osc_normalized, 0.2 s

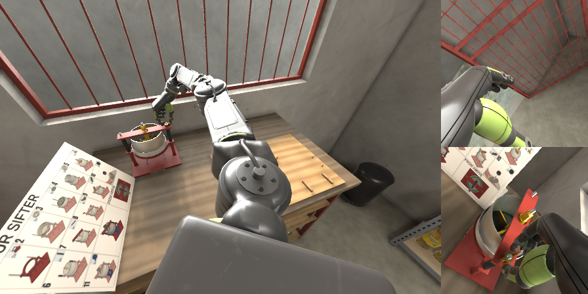R 471 -619 221, -1 1 -100, 74 67 0, 11, tips 15 28 125, 15 65 126, 6 43 75, -9 40 66, -21 39 60. L 375 343 415, 1 0 -100, -98 -17 -1, 96, tips 15 12 123, 21 -106 124, 4 -106 125, -13 -107 122, -28 -104 102. Base. Head -73 42. Camera 47 -81 640, 21 -71 -67, -96 -28 0

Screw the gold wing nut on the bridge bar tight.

[-0.001, -0.001, -0.011, -0.012, -0.004, -0.207, 0.78, 0.000, 0.000, 0.000, 0.000, 0.000, 0.000, 0.000, 0.000, 0.000, 0.000, 0.000, 0.000, 0.000, 0.000, 0.000, 0.000, 0.000, 0.000, 0.000, 0.000, 0.000, -1.00, 0.000, 0.000, 0.000, 0.000, 0.000, 0.000, 0.000, 0.000, 0.000, 0.000, 0.000, 0.000, 0.000, 0.000, 0.000, 0.000, 0.000, 0.000, 0.000, 0.000]
